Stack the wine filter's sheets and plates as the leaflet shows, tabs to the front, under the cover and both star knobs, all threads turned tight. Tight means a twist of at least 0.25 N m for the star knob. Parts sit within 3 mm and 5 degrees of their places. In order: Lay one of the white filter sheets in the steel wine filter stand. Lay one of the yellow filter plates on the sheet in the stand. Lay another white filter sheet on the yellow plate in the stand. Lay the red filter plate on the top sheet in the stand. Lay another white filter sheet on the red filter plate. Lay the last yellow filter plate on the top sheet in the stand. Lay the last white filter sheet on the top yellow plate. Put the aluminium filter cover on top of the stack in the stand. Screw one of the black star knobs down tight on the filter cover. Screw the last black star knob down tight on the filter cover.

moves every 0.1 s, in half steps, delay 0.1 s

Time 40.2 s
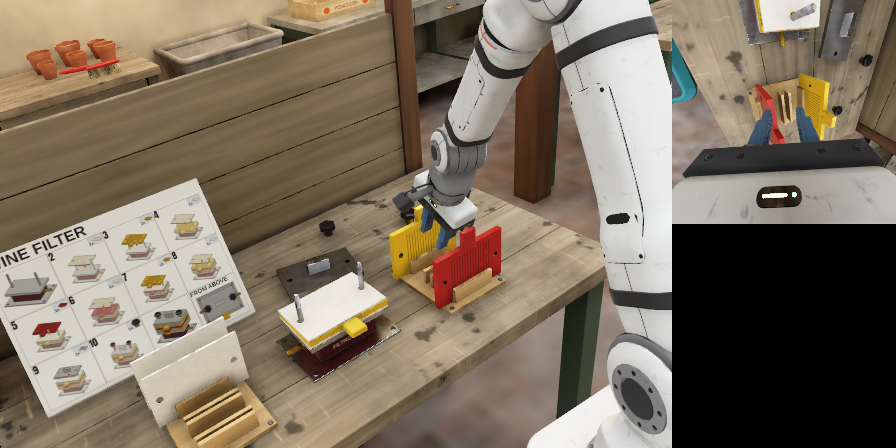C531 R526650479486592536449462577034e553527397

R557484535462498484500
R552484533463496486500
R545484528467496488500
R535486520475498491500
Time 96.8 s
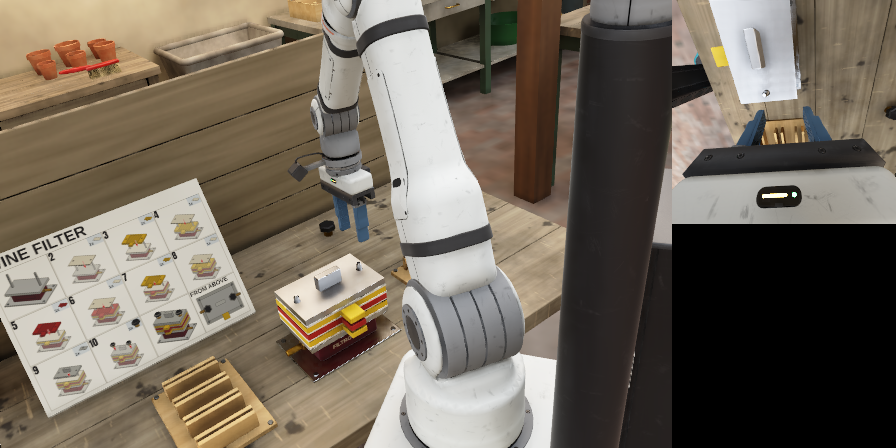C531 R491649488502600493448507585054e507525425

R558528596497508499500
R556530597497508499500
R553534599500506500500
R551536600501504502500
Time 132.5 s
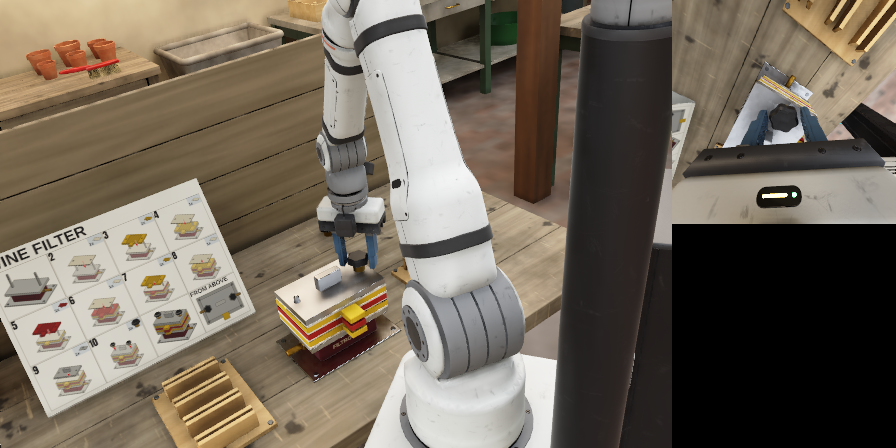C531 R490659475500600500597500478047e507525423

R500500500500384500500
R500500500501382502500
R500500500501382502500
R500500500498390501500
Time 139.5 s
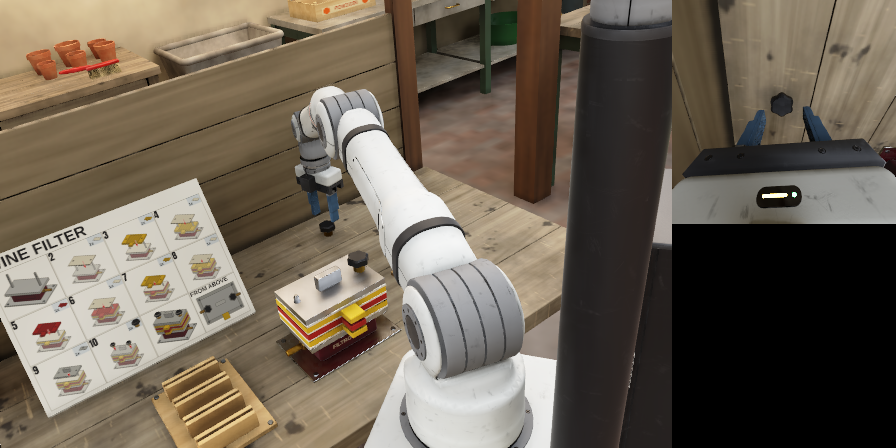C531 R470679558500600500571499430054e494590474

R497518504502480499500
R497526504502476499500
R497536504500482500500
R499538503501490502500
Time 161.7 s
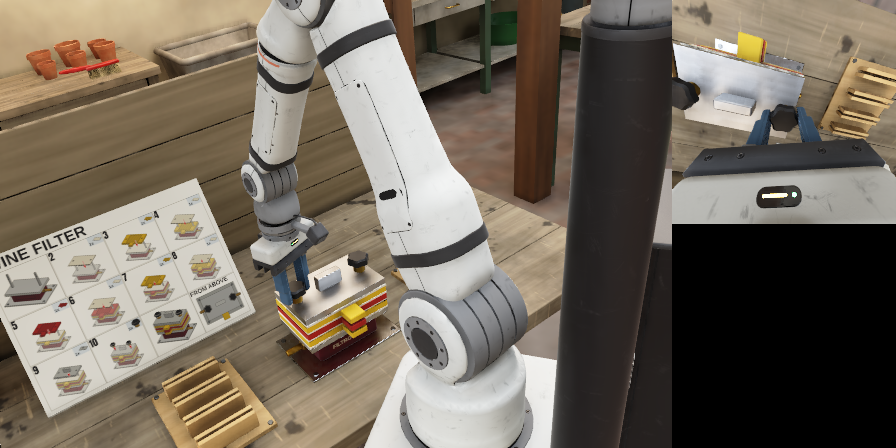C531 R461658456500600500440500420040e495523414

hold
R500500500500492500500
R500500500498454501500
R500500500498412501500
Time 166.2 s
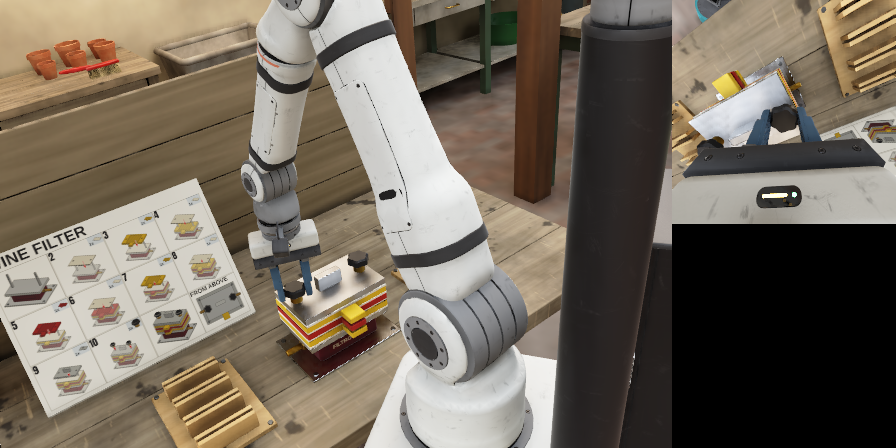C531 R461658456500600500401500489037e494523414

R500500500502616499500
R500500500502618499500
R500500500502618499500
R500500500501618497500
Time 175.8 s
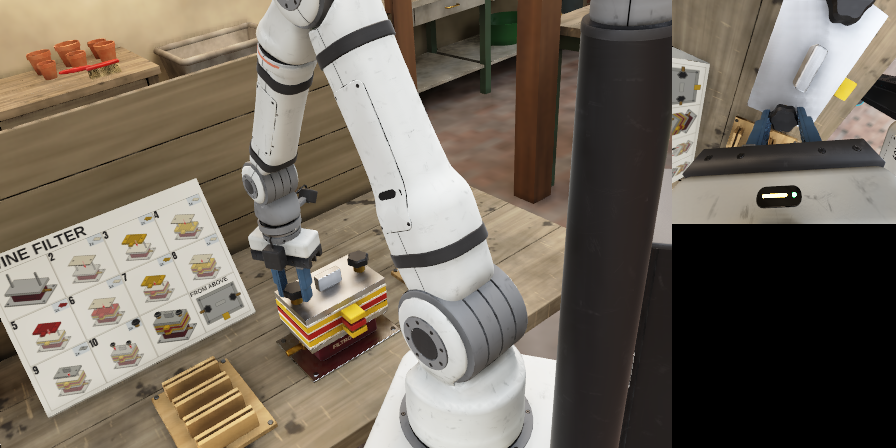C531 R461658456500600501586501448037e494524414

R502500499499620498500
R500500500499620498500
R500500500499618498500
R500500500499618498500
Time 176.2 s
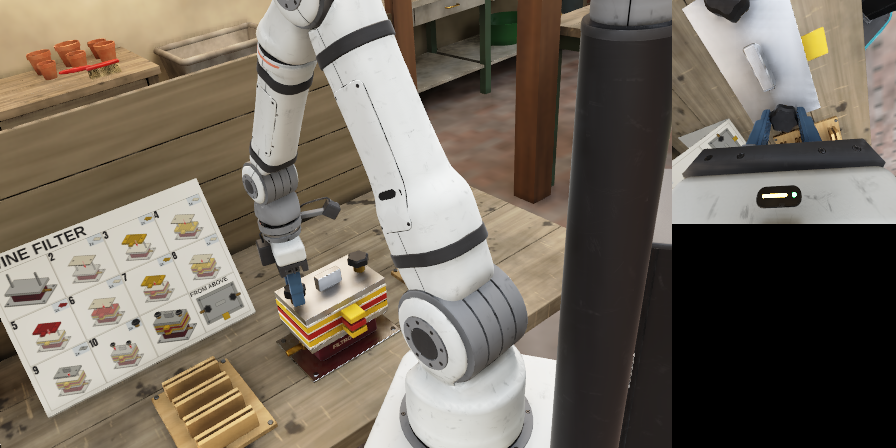C531 R461658456500600501519501402037e494524414

R500500500499618498500
R500500500499594498500
R500500500499550498500
hold
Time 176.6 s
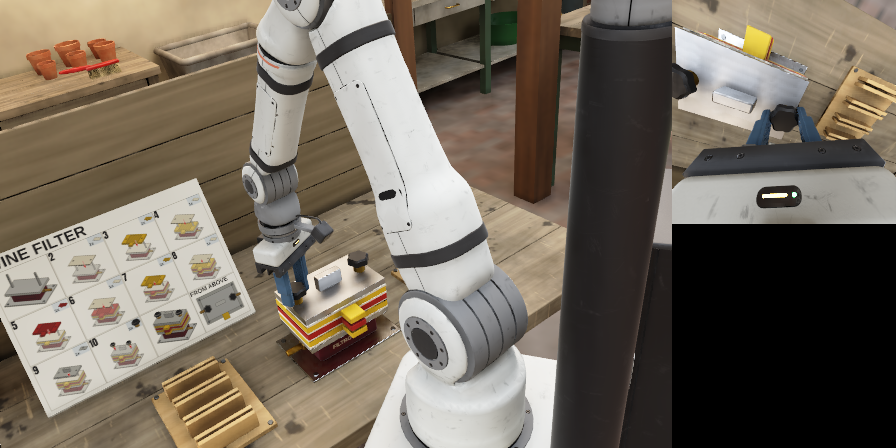C531 R461658456500600500445500416037e494524414

hold
hold
R500500500500500500510
hold
hold
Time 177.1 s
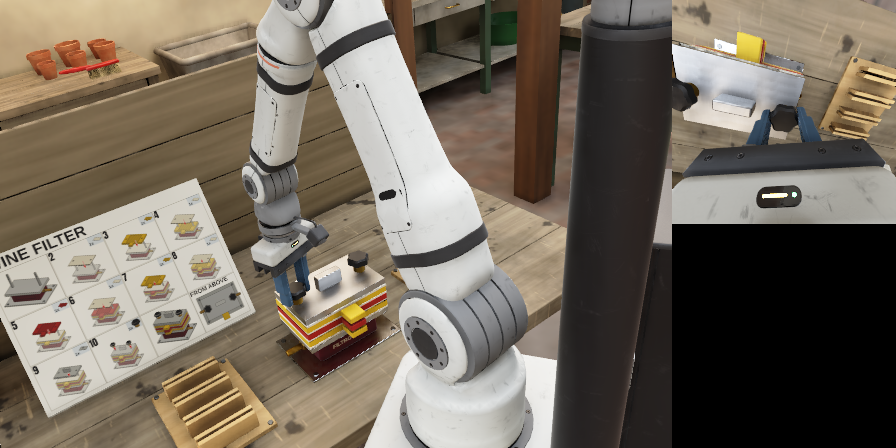C531 R461658456500600500440500420037e494524414

hold
hold
hold
R500500500498474501500
R502500499498432501500
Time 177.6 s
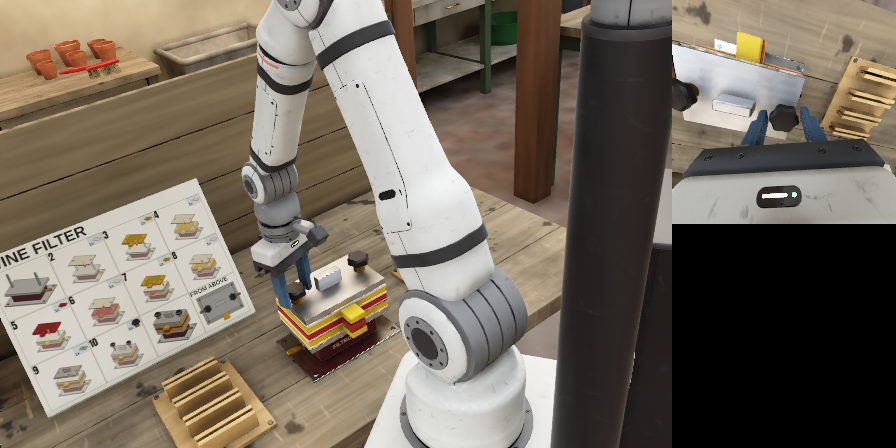C531 R461659456500600500440500420047e494524414

R502500499500398500500
R500500500500384500500
R500500500500382500500
R500500500498382501500
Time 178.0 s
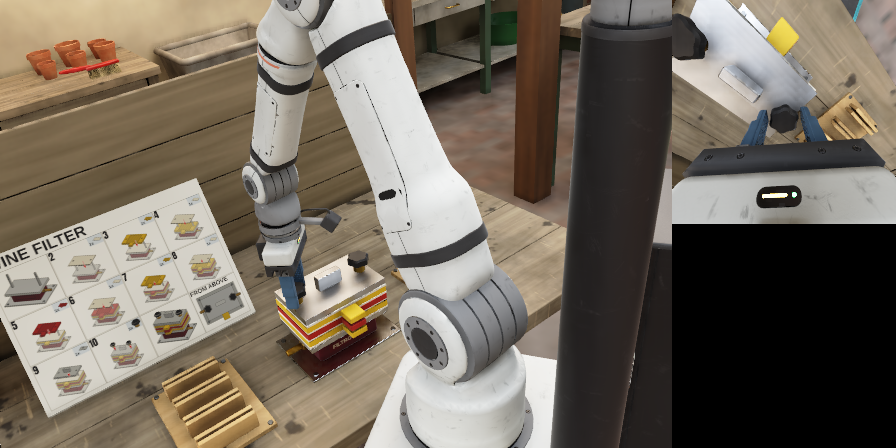C531 R461659456500600500496500400047e494524414

R500498500498382501500
R500498500500382500500
R500500500501382502500
R500500500499382503500
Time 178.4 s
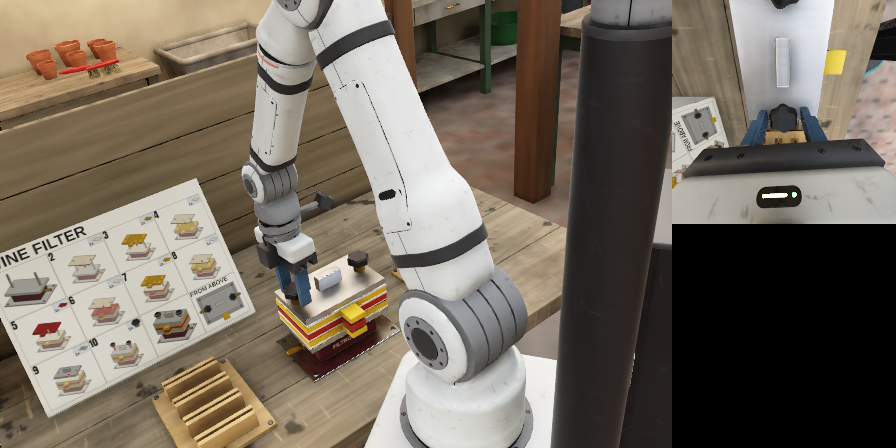C531 R461658456500600500571500429047e494524414

R500500500498382501500
R500500500500382500500
R500500500500382500500
R500500500500382500500
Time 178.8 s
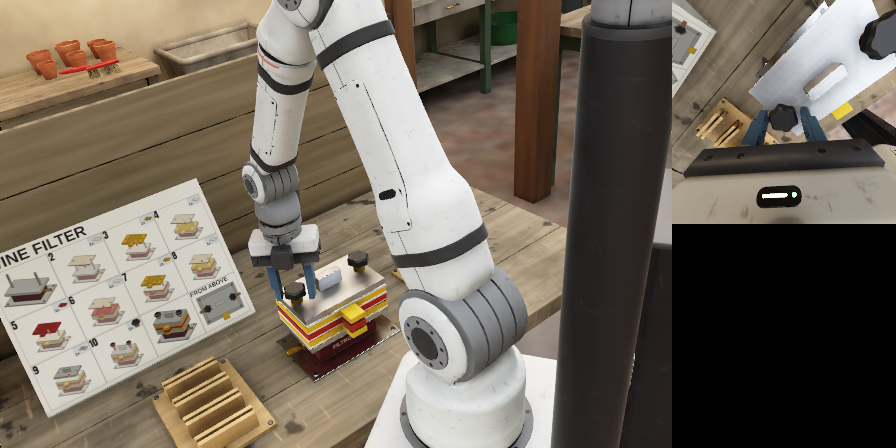C531 R461659456500600500600500504047e494524414

R500500500500382500500
R500500500500382500500
R500498500498382501500
R500498500498382501500
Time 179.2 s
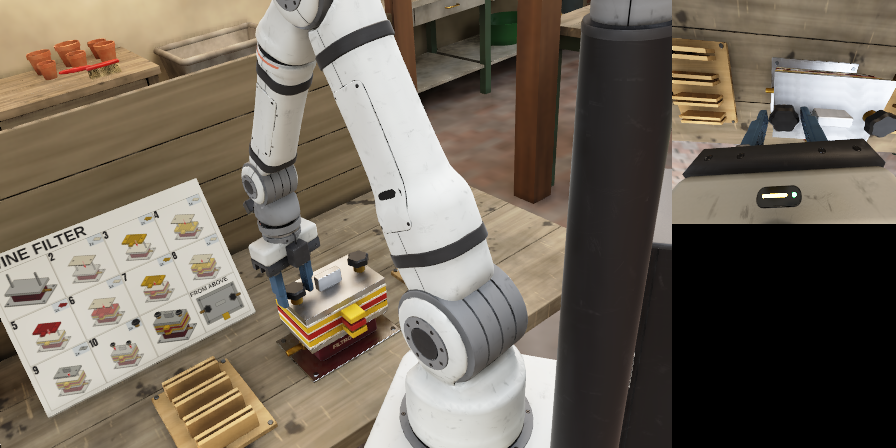C531 R461659456500600500565500576047e494524414

R500500500498382501500
R500500500501382502500
R500500500501382502500
R502500499500382500500
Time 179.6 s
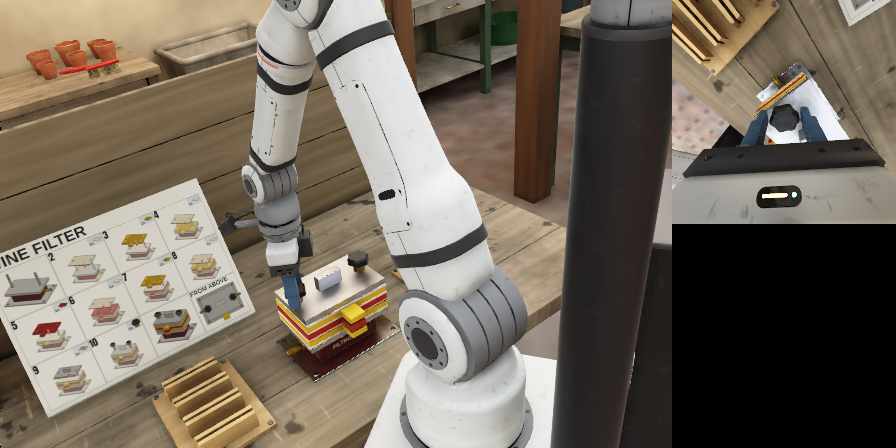C531 R461659456500600500489500599047e494524415

R500500500500382500500
R500500500500382500500
R500500500498382501500
R500500500498382501500
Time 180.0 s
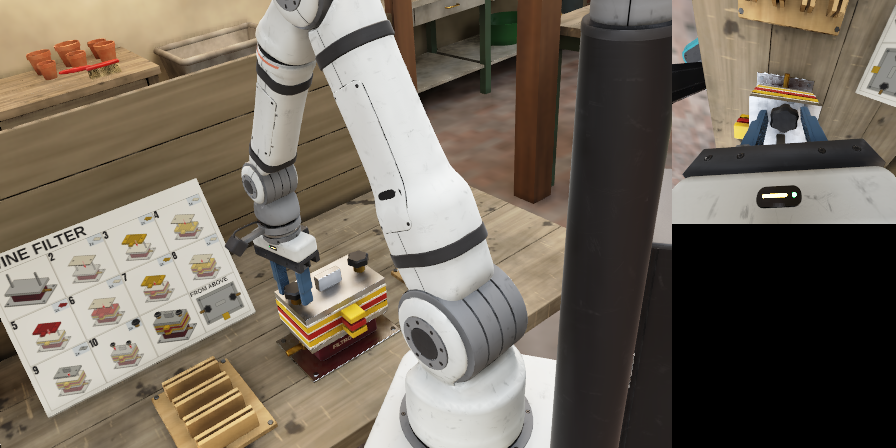C531 R461659456500600500419500559047e494524414

R500500500499384503500
R500498500501384502500
R502498499501406502500
R500500500500450500500
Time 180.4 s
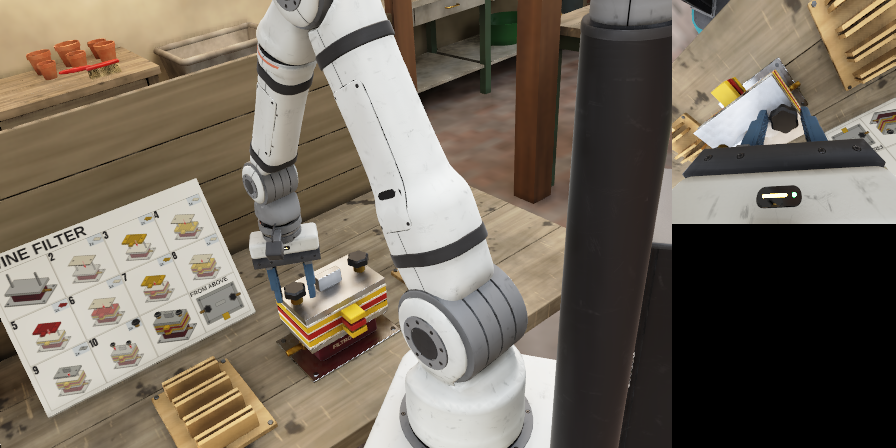C531 R461659456500600500402500482047e494524414

hold
R500500500500498500500
hold
hold
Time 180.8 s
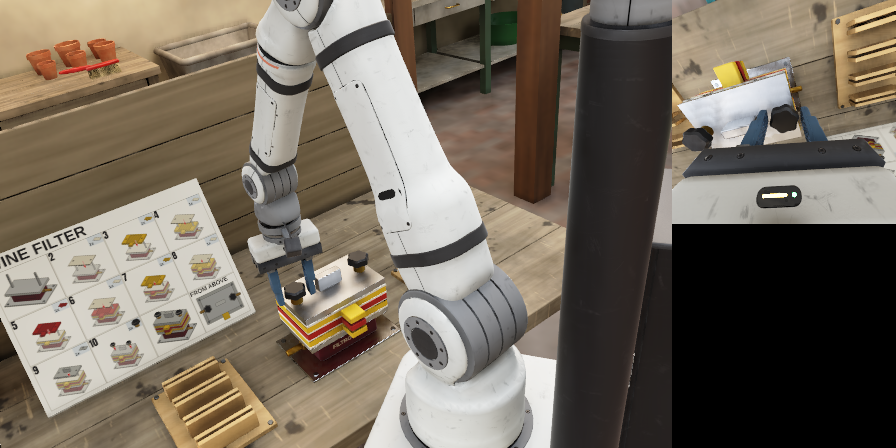C531 R461659456500600500408500460047e494524414

R500500500500502500481
hold
hold
hold
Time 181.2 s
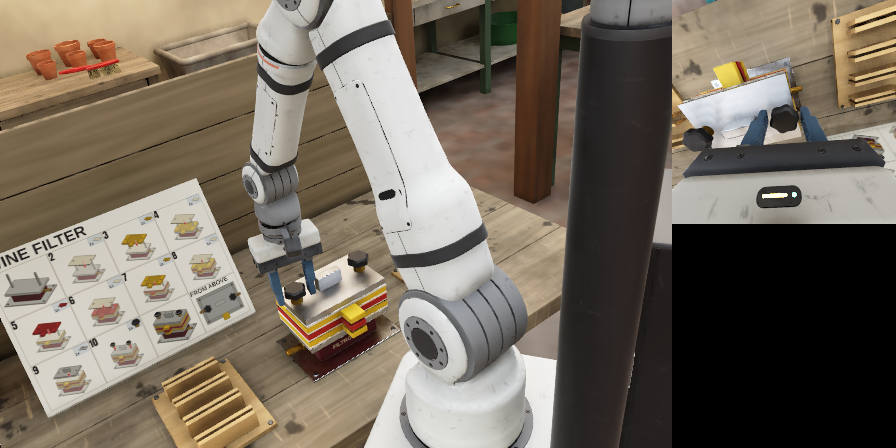C531 R461659456500600500408500461047e494524414

hold
hold
R501500502500506500500
R501500502500544500500
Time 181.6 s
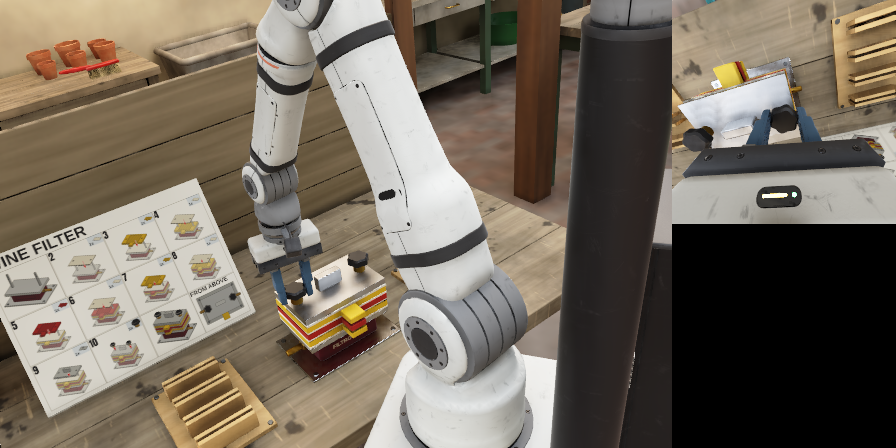C531 R461659456500600500408500461037e494524414

R501500502500584500500
R501500502500608500500
R501500502499614498500
R501500502501616497500
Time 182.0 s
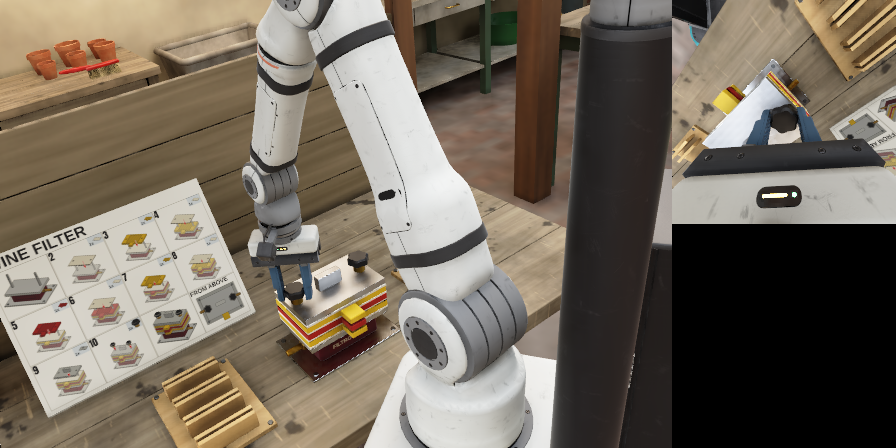C531 R461659456499600500401500516037e494524414

R503500501501616497500
R503500501499614498500
R503500501499614498500
R503500501499614498500
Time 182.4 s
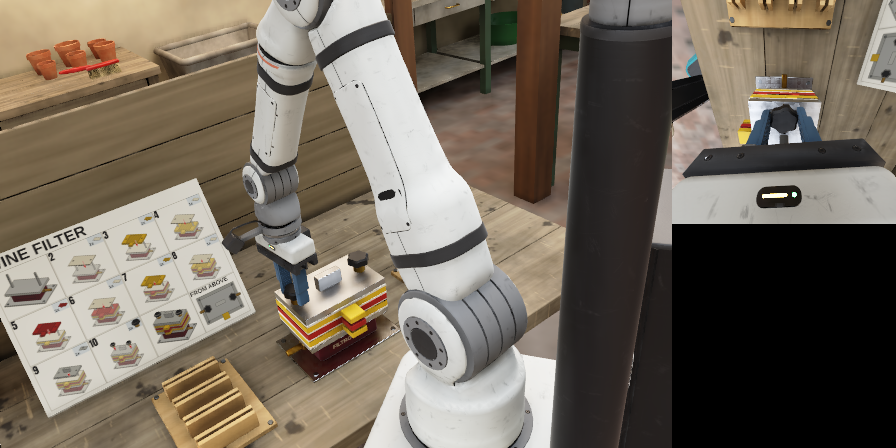C531 R461659456499600500443499582037e494524414

R503500501499616498500
R504500500498614496500
R504500500498614496500
R504500498498614496500
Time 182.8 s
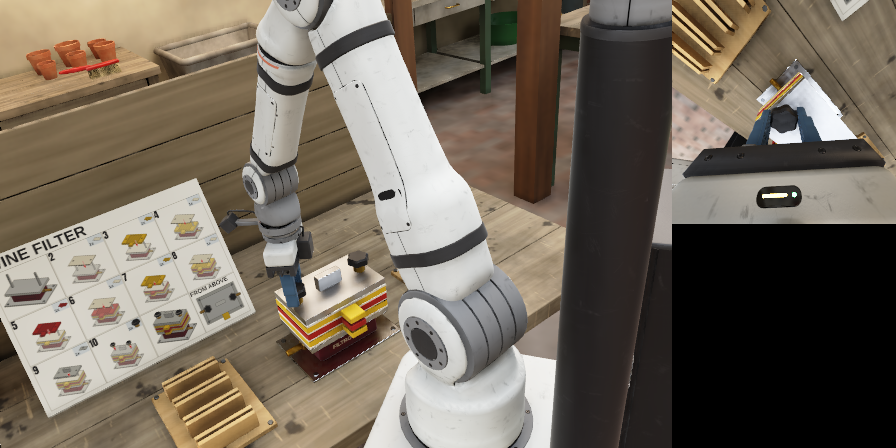C531 R461659456499600501518500598037e494524414

R504500498498616496500
R504500498499616498500
R504500498497614499500
R503500496497614499500
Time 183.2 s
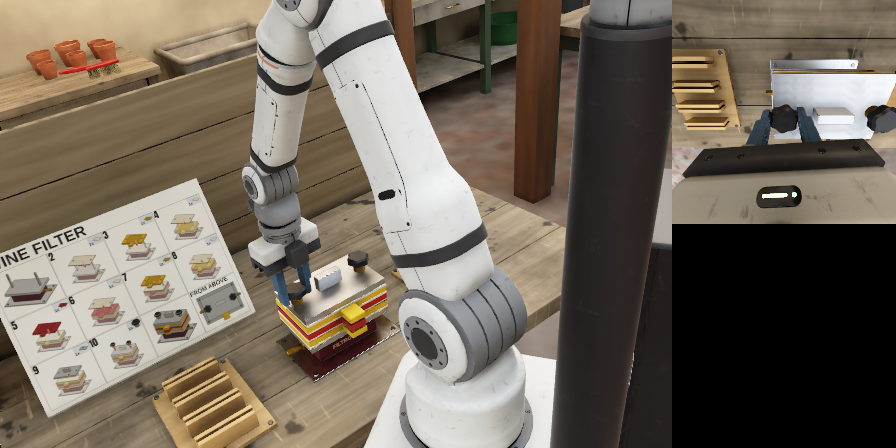C531 R461659457499600501583500555037e494524414

R503500496497614499500
R503500496497614499500
R501500497497614499500
R501500497497614499500
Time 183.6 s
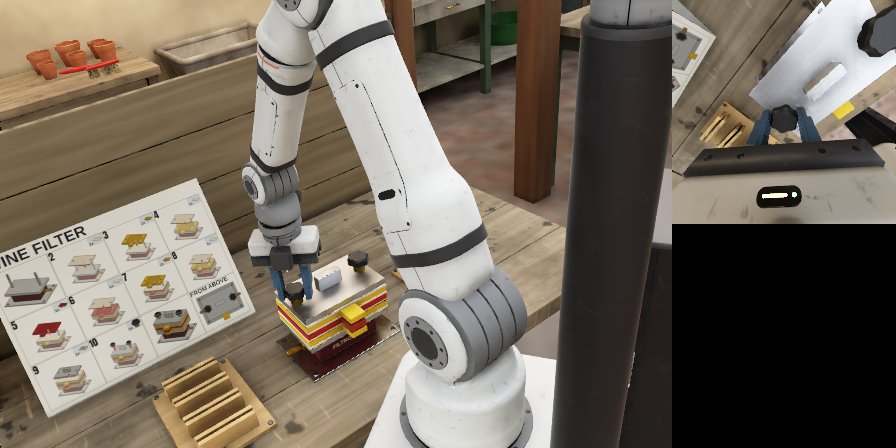C531 R461659457500600501598500480037e494524414

R501500497497614499500
R501500497497614499500
R501500497497614499500
R499500498498614501500
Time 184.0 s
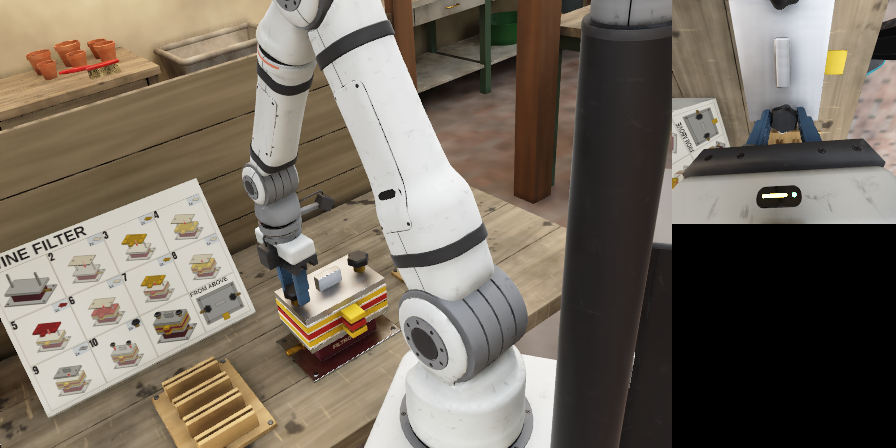C531 R461659457500600501554501416037e494524415

R499500498500610500500
R499500498500596500500
R499500498500580500500
R499500498500570500500
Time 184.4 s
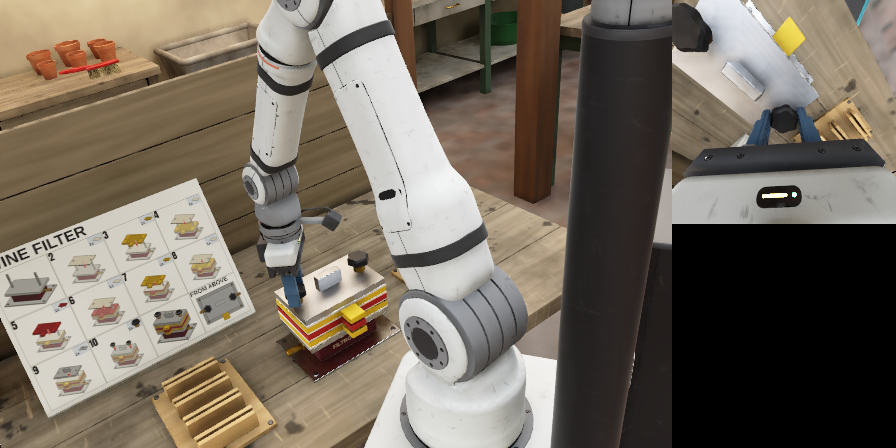C531 R461659456500600500487500401037e494524415

R500500500500566500500
R500500500500544500500
hold
hold
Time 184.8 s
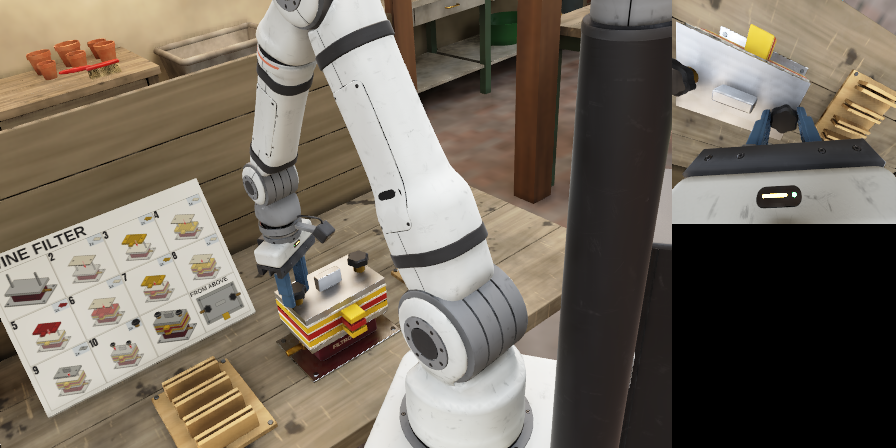C531 R461659456500600500454500411037e494524415

hold
R500500500500504500510
hold
hold
hold
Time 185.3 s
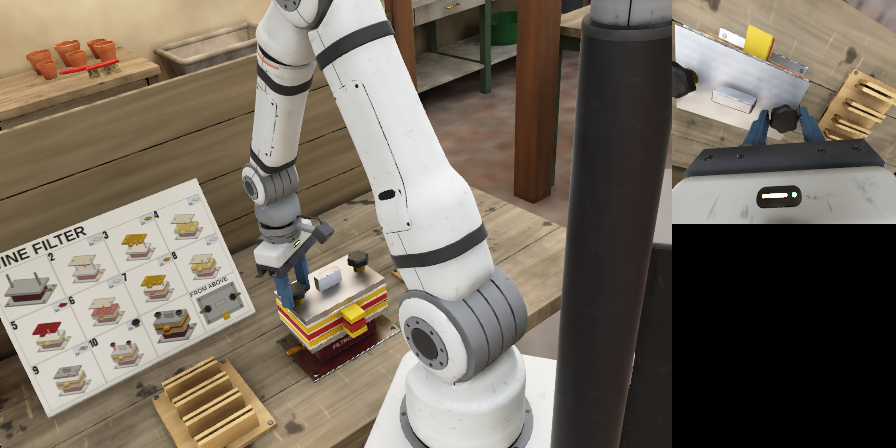C531 R461659456500600500452500412046e494524415

R500490500500502500507
R500474500
R505452497500500500516
R517434493
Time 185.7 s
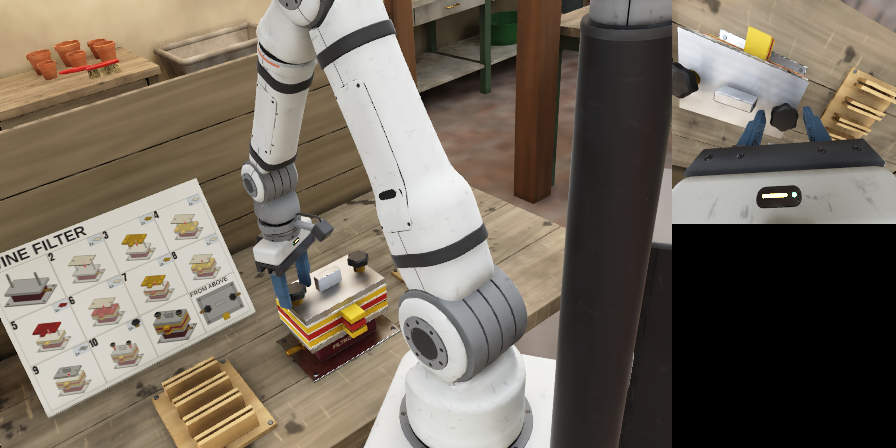C531 R461657456500600500451500413054e495523413

R532422487
R546420480
R551428477
R546440480
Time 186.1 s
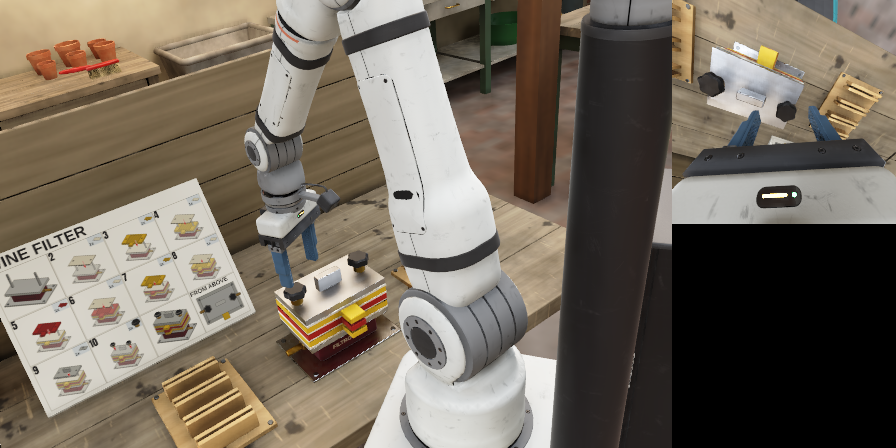C531 R467642454500600500452500412070e506517401

R534454487
R522470490
R513484495
hold
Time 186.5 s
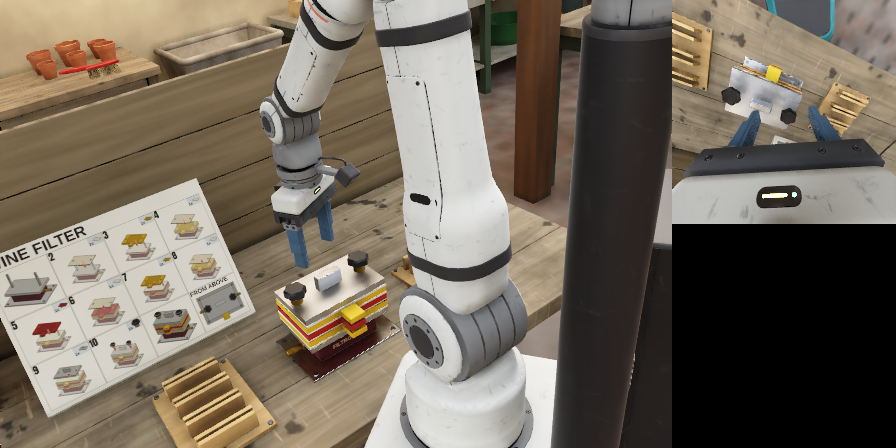C531 R474632451500600500452500412070e514515391

hold
hold
hold
hold
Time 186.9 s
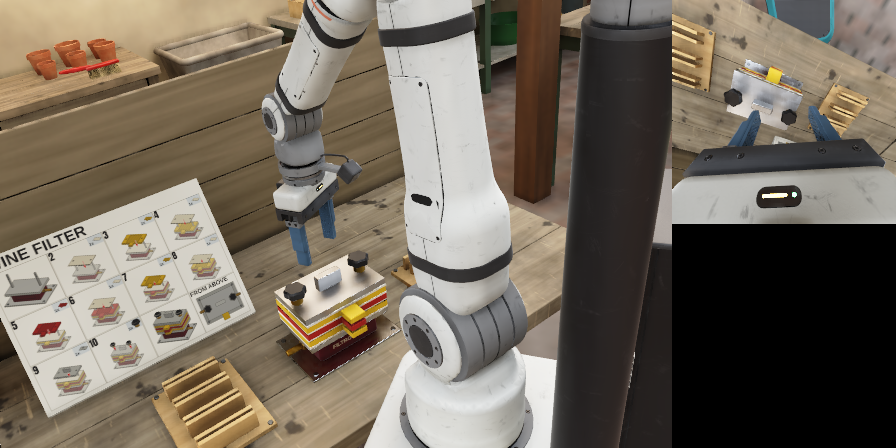C531 R475632450500600500452500412070e515515390

hold
hold
hold
hold
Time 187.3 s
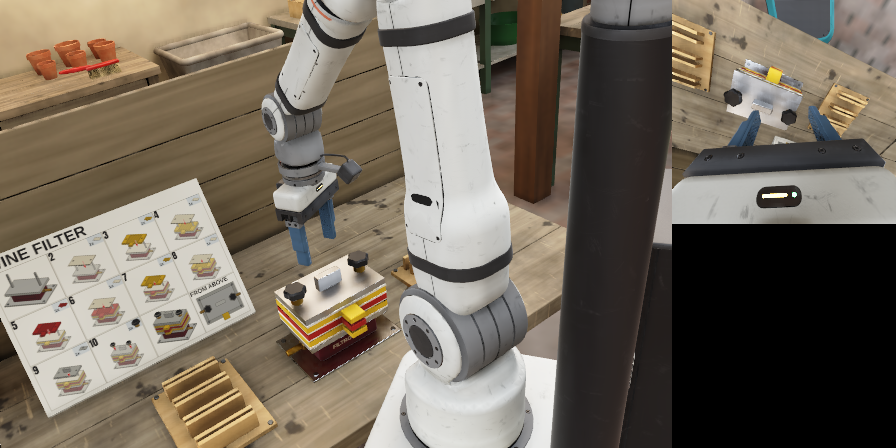C531 R475632450500600500452500412070e515515390

hold
hold
hold
hold
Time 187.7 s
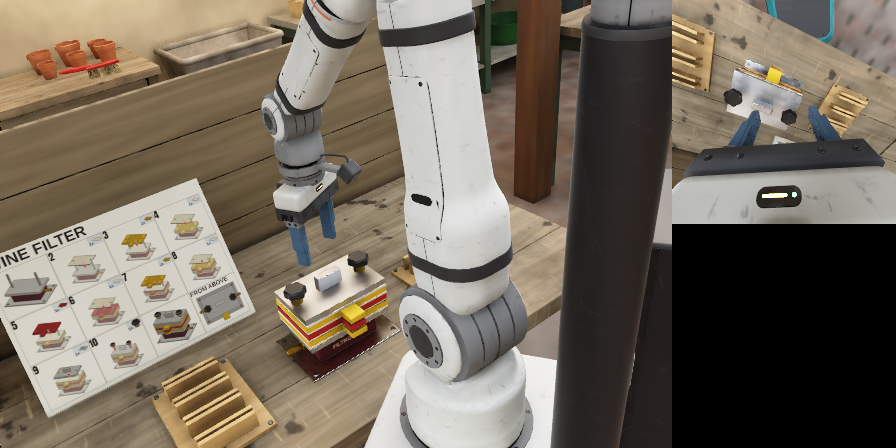C531 R475632450500600500452500412070e515515390

done
